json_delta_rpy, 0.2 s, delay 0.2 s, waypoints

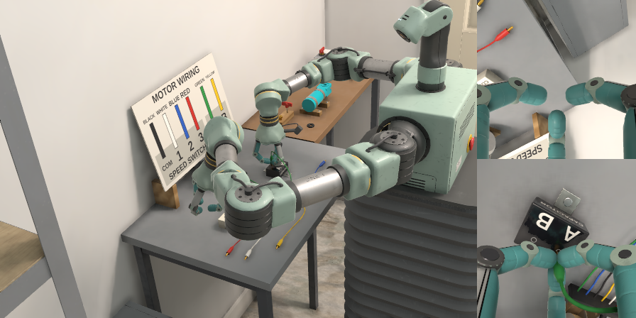R 534 -96 43, 0 0 -100, -1 100 0, 4, tips 0 -9 133, 9 5 132, -10 6 133. L 490 350 173, 33 9 -94, -1 100 10, 22, tips 0 19 133, 16 -9 132, -17 -9 132. Base. Camera -302 1339 1076, 48 -71 -52, -86 -51 -9

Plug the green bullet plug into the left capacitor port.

{"right": {"position": {"x": 0.0, "y": 0.0, "z": -6.0}, "rotation": {"roll": 0.6, "pitch": 0.2, "yaw": 0.0}, "grip": 0.09, "thumb": {"thumb_x": 0.0, "thumb_y": 17.9, "thumb_z": -16.0}, "index": {"index_x": -23.9, "index_y": -12.9, "index_z": -23.8}, "middle": {"middle_x": 25.0, "middle_y": -14.9, "middle_z": -24.9}}, "left": {"position": {"x": -0.6, "y": 0.1, "z": 0.0}, "rotation": {"roll": -0.4, "pitch": 0.0, "yaw": -0.1}, "thumb": {"thumb_x": 0.0, "thumb_y": 0.0, "thumb_z": 0.1}, "index": {"index_x": 0.2, "index_y": -0.1, "index_z": 0.2}, "middle": {"middle_x": -0.2, "middle_y": -0.1, "middle_z": 0.1}}, "base": {"forward": 0.3, "left": 0.4, "turn_left": 0.0}}
